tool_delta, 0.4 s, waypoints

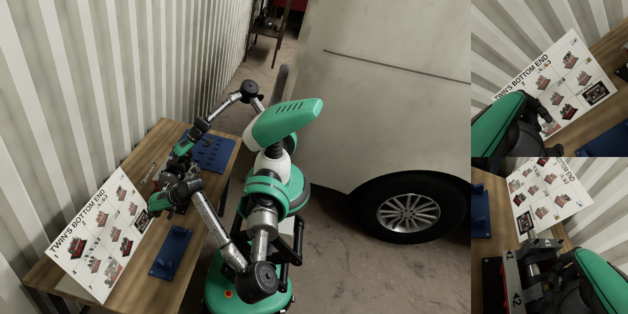R -121 937 1028, 1 100 0, -83 1 -56, 0, tips 17 35 106, 19 57 108, 7 44 65, -10 41 57, -22 41 52. L -141 830 645, 0 100 -1, 97 -1 -24, 22, tips 15 -21 124, 15 -72 125, 6 -43 74, -10 -40 66, -21 -39 60. Base. Camera 1112, 9 63 77, 99 -14 0

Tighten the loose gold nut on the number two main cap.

R500499499499499587499t503515492i502483489m500500498r499501499l500501499 L500500500t500500500i500500500m500500499r500500500l500500500 B500500500
